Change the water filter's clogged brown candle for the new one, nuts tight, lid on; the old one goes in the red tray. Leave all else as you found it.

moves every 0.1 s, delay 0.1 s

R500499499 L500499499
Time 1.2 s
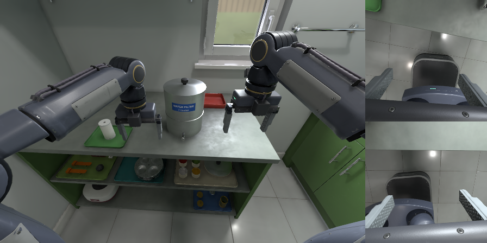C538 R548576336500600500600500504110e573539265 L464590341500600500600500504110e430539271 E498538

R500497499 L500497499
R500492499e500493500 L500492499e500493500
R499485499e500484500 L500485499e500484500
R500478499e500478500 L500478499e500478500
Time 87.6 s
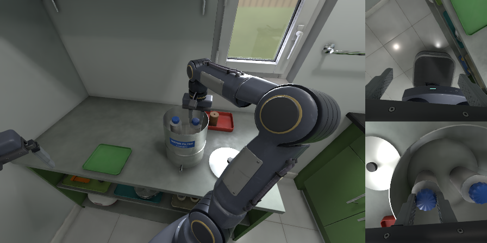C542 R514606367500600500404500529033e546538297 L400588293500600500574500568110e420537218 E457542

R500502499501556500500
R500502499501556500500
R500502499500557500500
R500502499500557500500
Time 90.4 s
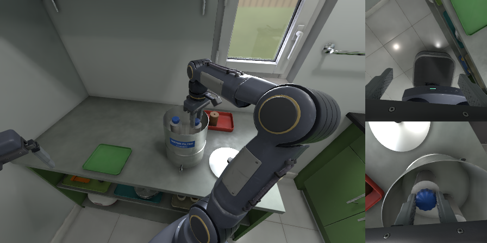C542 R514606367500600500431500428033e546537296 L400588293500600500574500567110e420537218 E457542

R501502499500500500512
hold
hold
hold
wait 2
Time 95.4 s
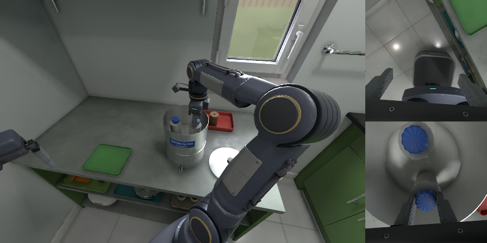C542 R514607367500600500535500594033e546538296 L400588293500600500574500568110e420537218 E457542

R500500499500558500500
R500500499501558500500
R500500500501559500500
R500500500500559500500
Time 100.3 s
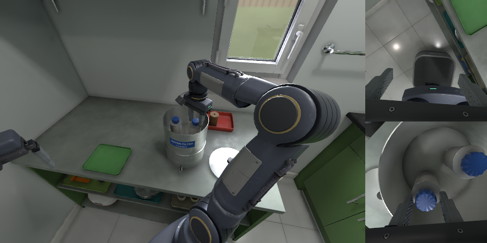C542 R514607367500600500417500555044e546538296 L400588293500600500574500568110e420537218 E457542

hold
hold
R501499499501501500478
hold
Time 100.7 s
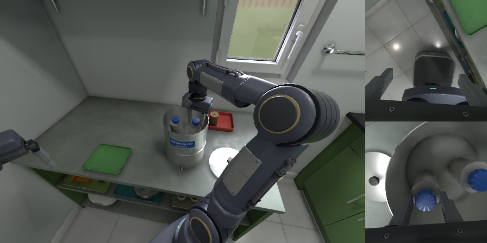C542 R514607367500600500410500544044e546538296 L400588293500600500574500568110e420537218 E457542

R500499498500500500500
hold
R500499499
hold
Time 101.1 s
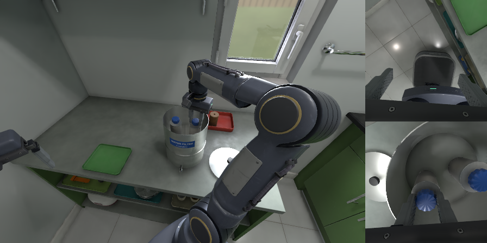C542 R514607367500600500410500545033e546538296 L400588293500600500574500568110e420537218 E457542

R500499499500513500500
R500500499500535500500
R500500499500551500500
R500500499500557500500
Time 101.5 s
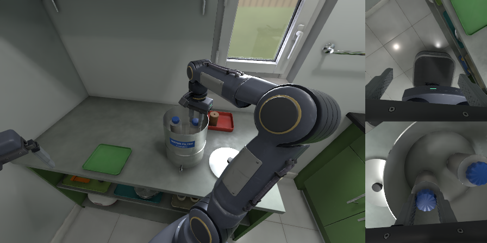C542 R514607367500600500429500571032e546537296 L400588293500600500574500567110e420537218 E457542

R500500499500558500500
R500500499500558500500
R500500499500558500500
R500500499501558500500
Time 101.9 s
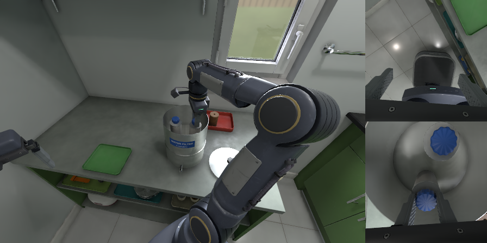C542 R514607367500600500504500600032e546537296 L400588293500600500574500568110e420537218 E457542

R500500499501558500500
R500500499500559500500
R500500499500559500500
R500500499501558500500
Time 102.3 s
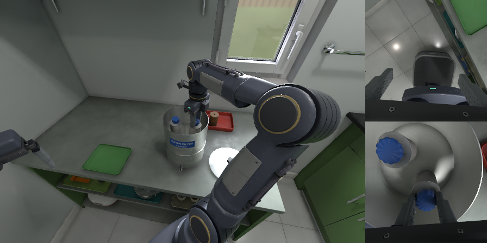C542 R514607367500600500570500571032e545537296 L400588293500600500574500568110e420537218 E457542

R500500499501558500500
R500500499500558500500
R500500499500559500500
R500500499501558500500
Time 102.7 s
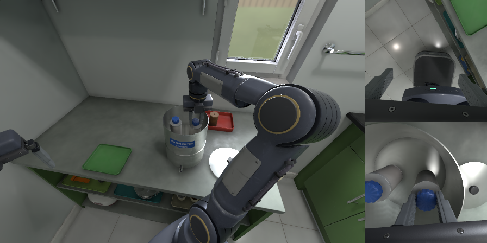C542 R514607367500600500600500496032e545537296 L400588293500600500574500568110e420537218 E457542

R500500499500559500500
R500501499500559500500
R500501499501558500500
R500501499500559500500
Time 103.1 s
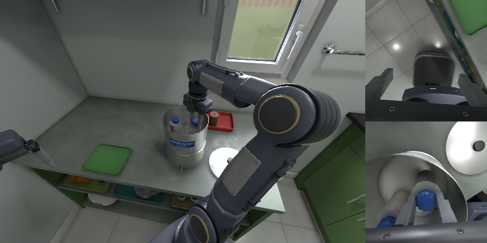C542 R514607367500600500556500417032e545537296 L400588293500600500574500568110e420537218 E457542

R500501499500559500500
R500501499500558500500
R500501499500557500500
R500501499500558500500
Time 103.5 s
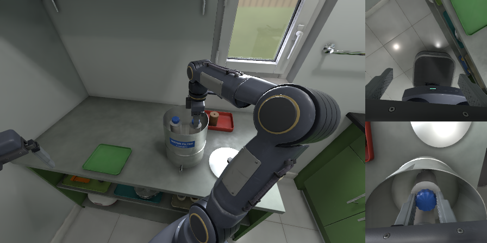C542 R514607367500600500486500401032e545537296 L400588293500600500574500568110e420537218 E457542

R500501499500546500500
R500501499500524500500
R500501499500507500500
hold
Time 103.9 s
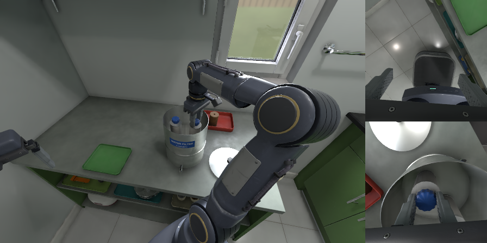C542 R514607367500600500431500428032e545537296 L400588293500600500574500568110e420537218 E457542

hold
R500501499500500500512
hold
hold
R500501499500499500500
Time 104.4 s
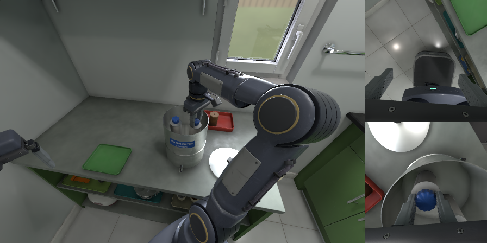C542 R514607367500600500430500429034e545537296 L400588293500600500574500568110e420537218 E457542

hold
R501499499
R501499499500487500500
R501499499500465500500
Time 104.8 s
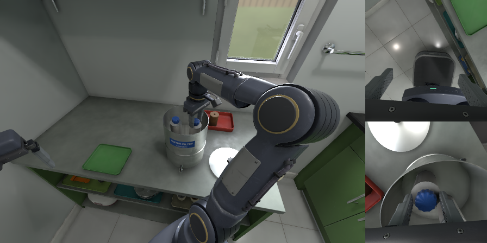C542 R514607367500600500435500424044e545537296 L400588293500600500574500567110e420537218 E457542

R500499499500448500500
R500499499500442500500
R500499499500441500500
R501499499500443500500
